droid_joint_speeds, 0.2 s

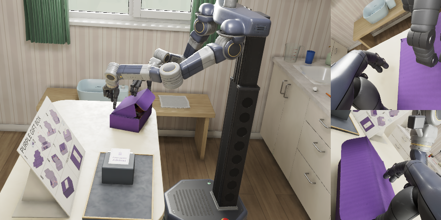R joints 52 27 -91 112 20 -58 12, 426 -11 972, 19 20 -96, 76 59 27, 80, tips 22 -2 124, 24 93 126, 6 94 125, -10 40 66, -22 39 60. L joints 12 67 -81 43 102 -64 -63, 556 -5 922, -7 3 -100, -10 99 3, 81, tips 4 3 123, 24 -93 125, 6 -93 125, -10 -40 66, -21 -39 59. Torso joints 665. Base. Camera 636 1798 1747, -17 -89 -43, -99 15 7

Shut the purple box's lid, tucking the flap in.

[0.82, -0.07, -0.83, -0.10, 0.19, 0.78, -0.57, 0.34, -0.011, 0.007, 0.001, 0.000, 0.000, 0.000, 0.000, 0.000, 0.000, 0.000, 0.000, 0.000, 0.000, 0.000, 0.000, 0.00, 0.00, -0.01, 0.01, -0.01, 0.01, 0.01, 0.32, 0.008, -0.009, 0.000, 0.000, 0.000, 0.000, 0.000, 0.000, 0.000, 0.000, 0.000, 0.000, 0.000, 0.000, 0.000, 0.002, 0.000, 0.000, 0.00]
